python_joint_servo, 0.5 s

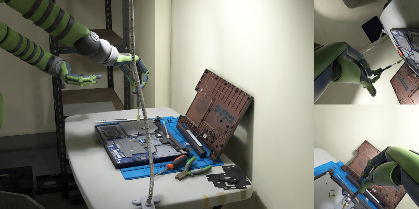R joints 51 17 38 117 -89 -9 45, 646 -343 201, 34 11 -93, 88 32 36, 1, tips 17 33 147, 24 48 142, 6 50 141. L joints -89 83 -67 133 -11 -98 -36, 532 -168 201, 90 -43 0, 43 90 1, 26, tips 15 -20 147, 23 -62 144, 7 -62 144. Torso joints 351. Camera 354 -1687 597, 25 92 -31, 97 -26 0
right.servo_j([0.883, 0.289, 0.668, 2.041, -1.555, -0.161, 0.778])
right.gripper.move(0.001)
right.move_thumb(0.017, 0.033, 0.147)
right.move_index(0.024, 0.048, 0.142)
right.move_middle(0.006, 0.050, 0.141)
left.servo_j([-1.547, 1.455, -1.161, 2.321, -0.197, -1.705, -0.621])
left.gripper.move(0.026)
left.move_thumb(0.015, -0.020, 0.147)
left.move_index(0.023, -0.062, 0.144)
left.move_middle(0.007, -0.062, 0.144)
torso.move(0.351)

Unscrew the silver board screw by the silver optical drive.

right.servo_j([0.428, 0.216, 0.205, 2.112, -0.630, -0.199, 0.063])
right.gripper.move(0.000)
right.move_thumb(0.017, 0.047, 0.145)
right.move_index(0.021, 0.038, 0.137)
right.move_middle(0.006, 0.043, 0.138)
left.gripper.move(0.027)
left.move_thumb(0.015, -0.020, 0.146)
